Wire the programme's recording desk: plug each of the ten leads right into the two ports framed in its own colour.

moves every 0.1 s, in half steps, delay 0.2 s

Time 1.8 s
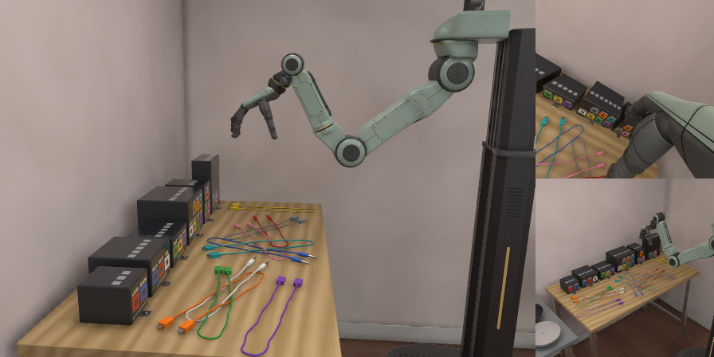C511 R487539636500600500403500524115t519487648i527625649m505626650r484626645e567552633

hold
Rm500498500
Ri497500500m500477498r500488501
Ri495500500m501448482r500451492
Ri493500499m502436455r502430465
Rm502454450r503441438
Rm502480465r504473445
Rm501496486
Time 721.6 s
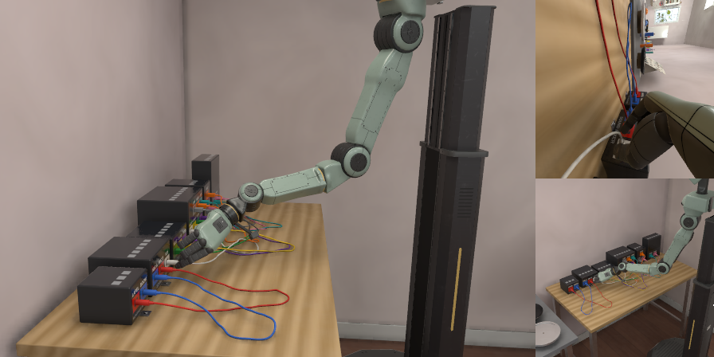C511 R442616545421562503492495400011t520535648i521577650m508553590r487548579e563555602

R507478501
R516466501
R524454501
R534444503
R541440507
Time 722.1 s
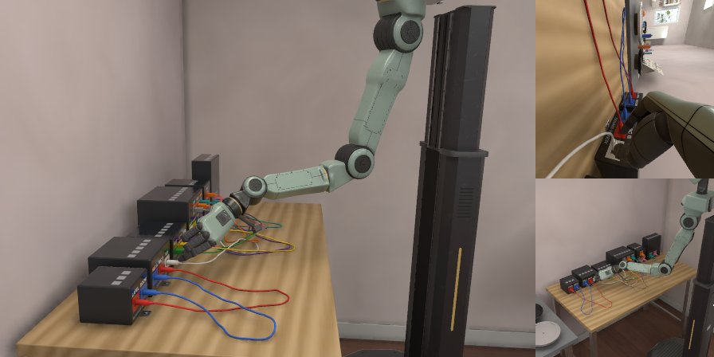C511 R445610545422562503493495400011t520535648i521577650m508553590r487548579e567556603

R534452508
R516478504
hold
hold
hold
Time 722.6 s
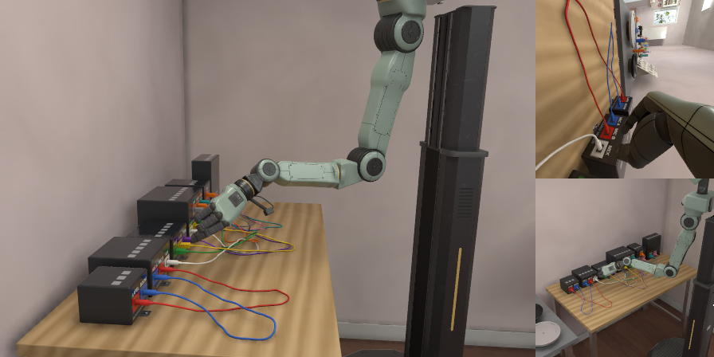C511 R452599546421562503492495400011t520535648i521577650m508553590r487548579e576559606

hold
R525470508t500498500i500502500
R550444515t500494500i499505500
R559434523t500491500i499509500
R559434528t500489500i499511500
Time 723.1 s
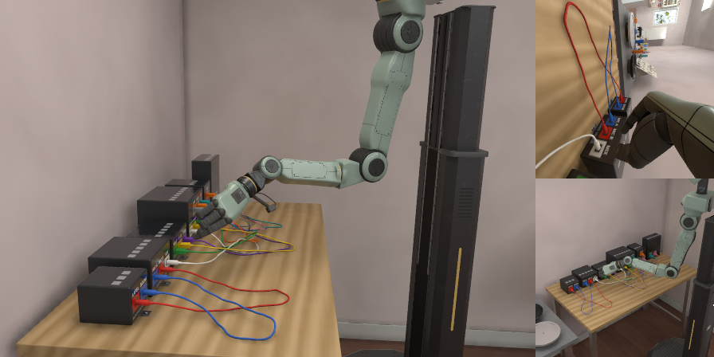C511 R456595547421562503493495400012t520535648i521578650m508553590r487548579e578559607

R557438531t500489500i499511500
R551446531500502500500t500489500i499511500
R541456527t500489500i500511500
R531468523t500488500i500511500
R521480516t500490500i500509500
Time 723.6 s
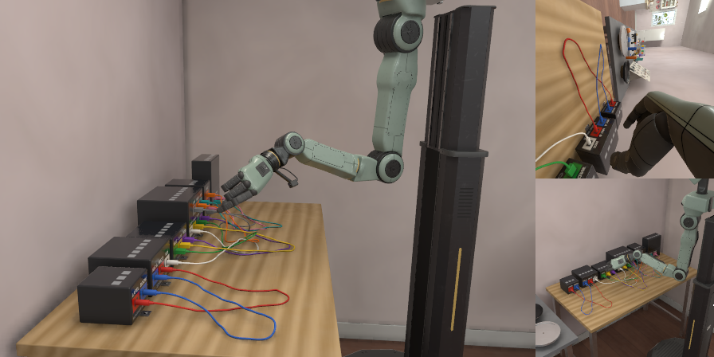C511 R471578555421562503492495400036t519518649i519595650m508553590r487548579e592561613

R511488511
hold
hold
R500500500
hold
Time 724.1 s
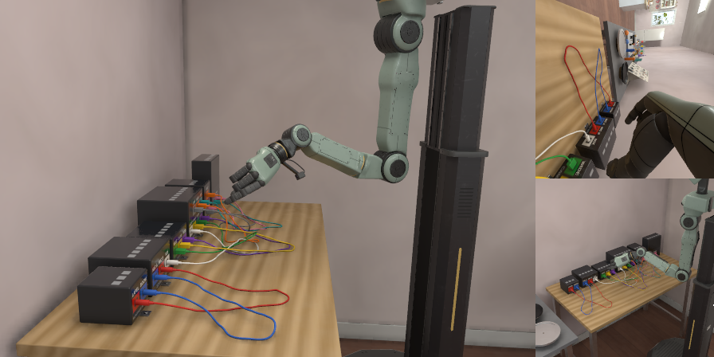C511 R475574558421562503492495400053t519507649i519605650m508553590r487548579e597561615

hold
hold
hold
hold
hold
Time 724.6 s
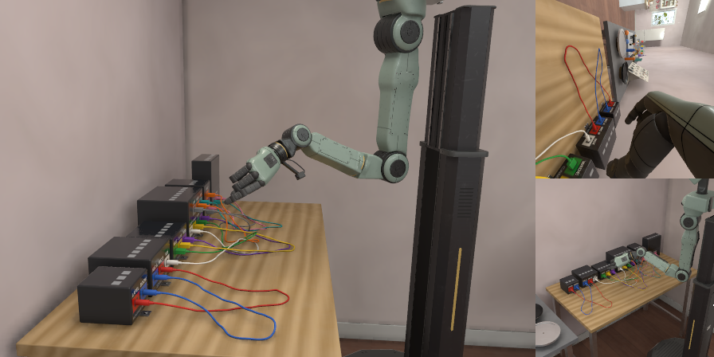C511 R475574558421562503492495400053t519507649i519605650m508553590r487548579e597561615

hold
hold
hold
hold
hold
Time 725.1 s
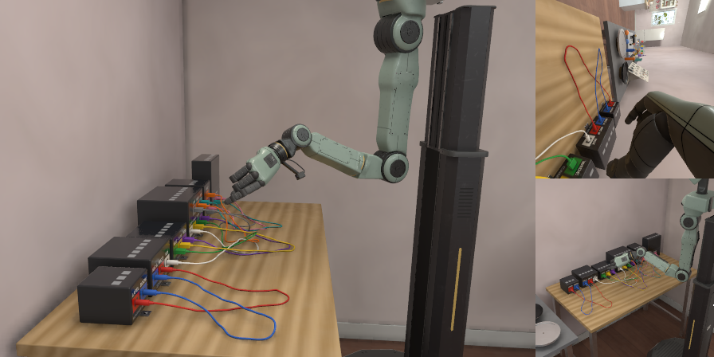C511 R475574558421562503492495400053t519507649i519605650m508553590r487548579e597561615

done
